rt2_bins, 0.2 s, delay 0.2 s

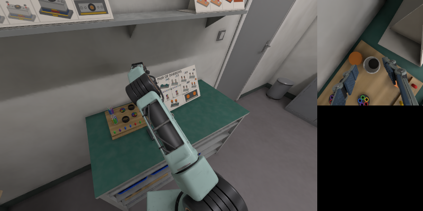R 764 179 148, 34 -8 -94, -26 -97 -1, 65. Base. Camera 2 129 737, 72 -5 -69, -7 -100 0

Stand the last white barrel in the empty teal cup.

0 128 128 115 128 128 127 134 128 128 128
